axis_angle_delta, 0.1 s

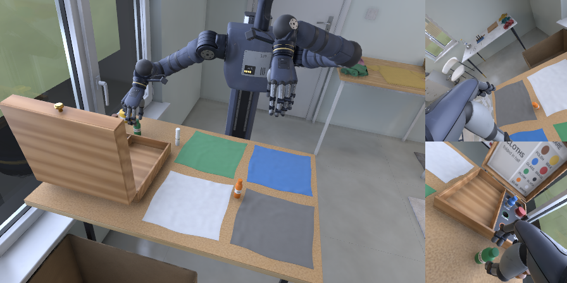R 356 -497 900, 0 0 -100, 95 -30 0, 38, tips 15 20 124, 24 73 125, 7 73 125, -10 41 66, -21 39 59. L 611 -8 1175, 0 0 -100, -100 0 0, 96, tips 15 12 123, 21 -106 124, 4 -106 125, -13 -107 122, -28 -104 102. Base. Camera 1401 -193 1569, -81 2 -58, -4 99 9

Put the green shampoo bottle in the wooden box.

right position: 0.0 0.0 0.0; gripper: 2.7; thumb: 0.0 0.6 0.0; index: 0.0 -0.5 0.0; middle: 0.0 -0.5 0.0; ring: 0.0 0.0 0.0; little: 0.0 0.0 0.0
left position: 0.0 0.0 0.0
